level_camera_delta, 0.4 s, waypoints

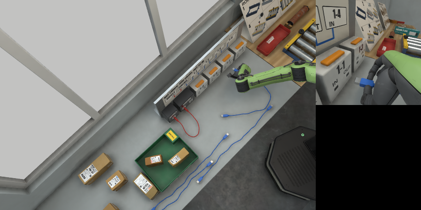R 245 1551 746, -29 89 36, 66 -9 74, 3, tips 18 33 106, 20 59 108, 7 44 63, -10 42 56. Base. Camera 1621, -14 93 33, 99 15 0

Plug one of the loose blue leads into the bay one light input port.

R494502498500500499497t501508496i501490494m500500500r500500500 B575498470
